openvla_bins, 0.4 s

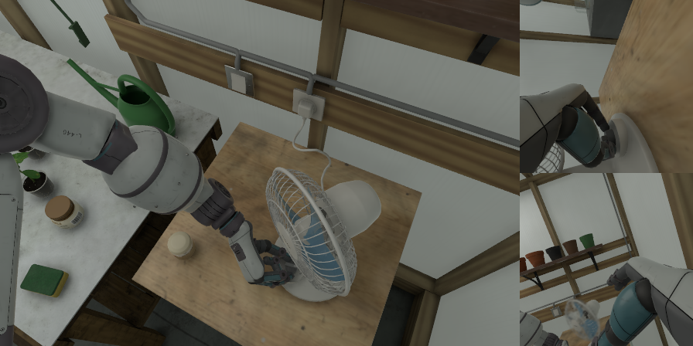R 105 381 223, -33 -43 84, 75 -66 -5, 119, tips 21 -14 152, 30 130 154, 6 130 155. L 66 228 835, 83 24 50, -5 -87 50, 10, tips 21 -37 153, 23 -80 154, 9 -56 79. Camera 895, -5 -50 -86

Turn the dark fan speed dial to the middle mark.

128 128 128 128 128 128 255 128 128 128 128 128 128 128 128 128 128 127 129 130 150 169 0 128 128 128 128 128 128 128 128 128
